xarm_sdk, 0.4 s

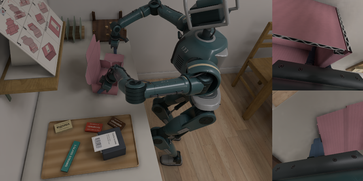R 537 -291 12, 2 3 -100, 0 100 3, 0. L 561 104 25, 53 0 -85, -1 100 -1, 16. Base. Camera 309 908 953, 3 -67 -74, -99 -11 6
right.set_servo_cartesian([536.8, -291.4, 12.4, 178.2, 0.9, -180.0])
right.set_gripper_position(0)
left.set_servo_cartesian([561.4, 104.2, 25.0, -179.6, 32.0, -179.2])
left.set_gripper_position(125)
base.move(0.0, 0.0, 0.0)

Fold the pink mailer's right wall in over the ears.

right.set_servo_cartesian([537.6, -278.0, 31.8, 162.1, 0.8, -180.0])
right.set_gripper_position(18)
left.set_servo_cartesian([562.7, 105.7, 13.3, -180.0, 33.0, -179.1])
